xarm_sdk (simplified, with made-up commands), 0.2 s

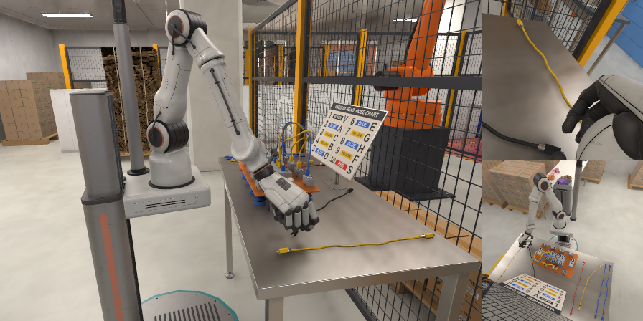R 400 -330 908, 15 9 -98, 50 -86 0, 17, tips 24 39 155, 25 94 157, 9 62 105, -14 57 94, -31 56 84. Base. Camera -11 -1044 1368, 30 91 -28, 95 -32 -1
arm.set_servo_cartesian([399.9, -329.6, 907.9, 179.8, -10.1, 30.3])
arm.set_gripper_position(107)
arm.move_thumb(24.4, 39.4, 154.9)
arm.move_index(24.6, 93.7, 156.8)
arm.move_middle(8.7, 62.1, 105.3)
arm.move_ring(-13.7, 56.7, 93.7)
arm.move_little(-30.6, 55.9, 84.4)
base.move(0.0, 0.0, 0.0)

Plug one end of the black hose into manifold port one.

arm.set_servo_cartesian([400.5, -328.7, 908.0, 179.8, -10.1, 30.3])
arm.set_gripper_position(106)
arm.move_thumb(24.8, 39.7, 154.6)
arm.move_index(24.6, 93.5, 156.8)
arm.move_middle(8.9, 62.1, 105.0)
arm.move_ring(-13.8, 56.7, 93.7)
arm.move_little(-30.4, 56.0, 84.5)
base.move(-19.4, -13.1, 0.0)
